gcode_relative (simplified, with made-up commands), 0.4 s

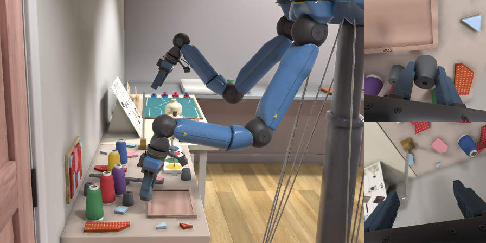R 642 -300 324, 47 -3 -88, 7 100 0, 94. L 580 372 85, 24 -3 -97, 14 99 1, 37. Base. Camera 361 1749 646, 8 -97 -23, -100 -9 2

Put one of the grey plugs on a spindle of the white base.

T2 G91 G1 X-6.1 Y-94.7 Z17.3 A0.0 B-0.2 C-6.9 S0.1
